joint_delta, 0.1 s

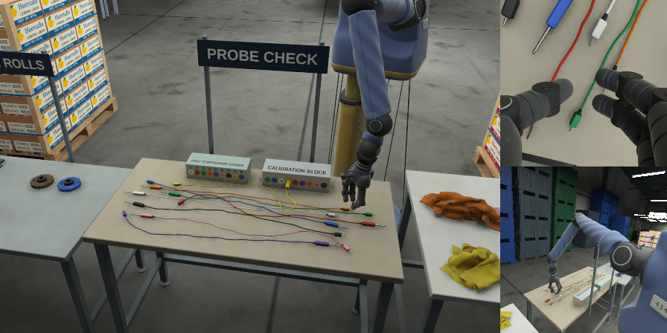R joints 23 111 -89 96 -33 16 -48, 119 -927 90, -14 6 -99, -64 76 14, 21, tips 0 -22 177, 15 21 178, -15 21 178. Torso joints 908. Base. Camera 414 -2321 1123, -40 74 -54, 88 47 0

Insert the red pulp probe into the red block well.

R527492502498512481596500t500500500i500500500m500499500 B500500500
